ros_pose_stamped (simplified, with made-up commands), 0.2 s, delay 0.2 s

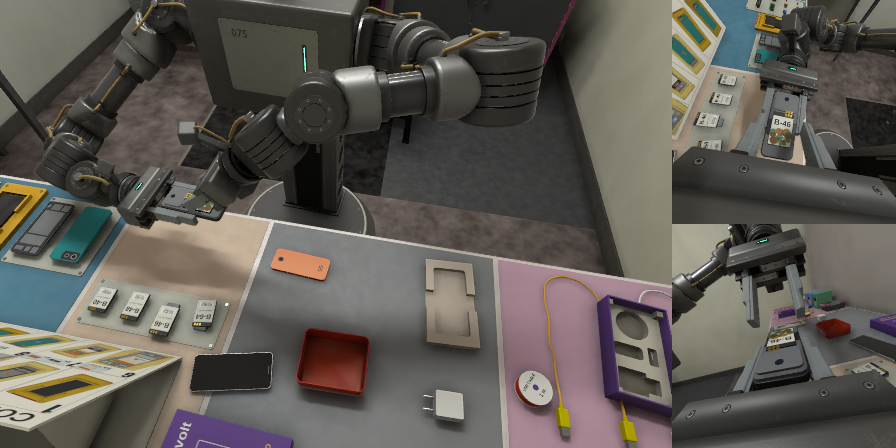R 497 -20 126, 2 100 1, 100 -2 0, 47. L 498 -1 175, -2 -72 -70, -100 2 0, 48. Base. Camera 864 323 670, -58 -14 -80, -24 97 1
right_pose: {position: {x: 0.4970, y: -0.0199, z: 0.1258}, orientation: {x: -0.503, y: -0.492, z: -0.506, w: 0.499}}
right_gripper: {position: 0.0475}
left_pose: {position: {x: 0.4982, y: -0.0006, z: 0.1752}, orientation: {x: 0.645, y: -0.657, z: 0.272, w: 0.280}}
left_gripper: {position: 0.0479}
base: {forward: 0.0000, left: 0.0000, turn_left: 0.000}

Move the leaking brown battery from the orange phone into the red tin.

right_pose: {position: {x: 0.4969, y: -0.0200, z: 0.1260}, orientation: {x: -0.503, y: -0.492, z: -0.506, w: 0.499}}
right_gripper: {position: 0.0390}
left_pose: {position: {x: 0.4978, y: -0.0073, z: 0.1610}, orientation: {x: 0.645, y: -0.657, z: 0.272, w: 0.280}}
